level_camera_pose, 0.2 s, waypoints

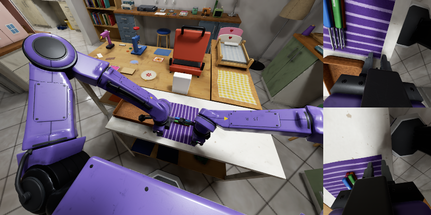R 168 554 201, 0 100 0, -28 0 -96, 24. L -5 556 251, 0 100 0, -27 0 -96, 24. Base. Camera 596, 0 80 60, 100 0 0
R542639300500600500472500404024 L499639313500600500473500404024 B500500500

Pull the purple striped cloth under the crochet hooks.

R542644300 L499644313
